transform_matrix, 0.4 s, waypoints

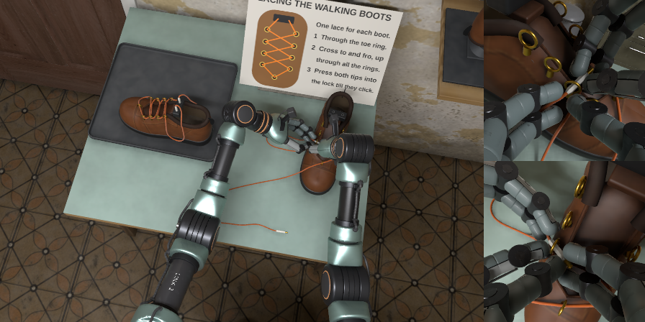R 719 23 867, 33 28 -90, 53 -85 -7, 0, tips 0 -7 145, 12 7 146, -12 2 145. L 730 61 855, 21 -82 -53, -91 -36 21, 2, tips 0 11 145, 12 -9 146, -12 -9 147. Base. Camera 131 58 2144, 34 11 -93, 34 -94 1
right matrix: 0.784 0.528 0.328 0.719 0.452 -0.846 0.281 0.023 0.426 -0.072 -0.902 0.867; gripper: 0.000; thumb: 0.000 -0.007 0.145; index: 0.012 0.007 0.146; middle: -0.012 0.002 0.145
left matrix: 0.366 -0.907 0.206 0.730 -0.442 -0.364 -0.820 0.061 0.819 0.209 -0.534 0.855; gripper: 0.002; thumb: 0.000 0.011 0.145; index: 0.012 -0.009 0.146; middle: -0.012 -0.009 0.147
base: 0.000 0.000 0.000

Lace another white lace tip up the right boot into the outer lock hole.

right matrix: 0.784 0.528 0.328 0.719 0.452 -0.846 0.282 0.022 0.426 -0.073 -0.902 0.868; thumb: 0.000 -0.001 0.142; index: 0.012 0.002 0.144; middle: -0.012 -0.001 0.144
left matrix: 0.366 -0.907 0.206 0.729 -0.442 -0.365 -0.820 0.064 0.819 0.209 -0.534 0.856; gripper: 0.004; thumb: 0.000 0.012 0.146; index: 0.012 -0.010 0.147; middle: -0.012 -0.010 0.147
